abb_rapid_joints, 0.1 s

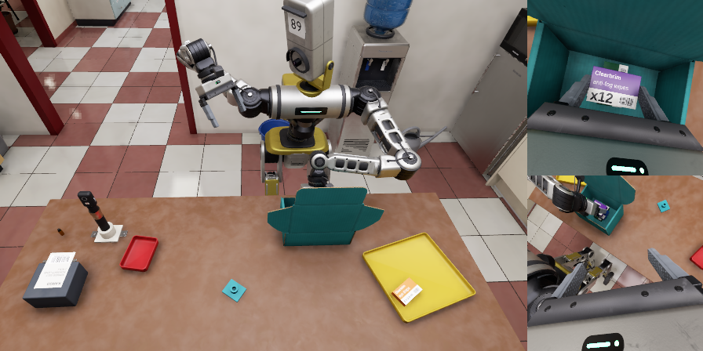R joints 64 133 -19 129 -26 81 -24, 217 -293 371, 41 40 -82, 70 -71 0, 110. L joints 77 17 -91 117 -136 96 97, 414 1 70, 53 -1 -85, -2 -100 0, 82. Torso joints 377. Base. Camera 1037 -242 947, -69 6 -72, 6 100 2
T_ROB_R: MoveAbsJ [63.6,132.6,-18.7,128.7,-25.7,81.3,-24.4], vmax, fine, tool0;
T_ROB_R: g_MoveTo 110.0;
T_ROB_L: MoveAbsJ [76.7,16.9,-90.8,116.7,-135.5,96.1,96.6], vmax, fine, tool0;
T_ROB_L: g_MoveTo 82.2;
Set_torso [377.3];
Set_base [0.0,0.0,0.0];

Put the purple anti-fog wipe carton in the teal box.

T_ROB_L: MoveAbsJ [75.4,17.0,-92.1,116.1,-137.4,94.9,96.9], vmax, fine, tool0;
T_ROB_L: g_MoveTo 74.0;
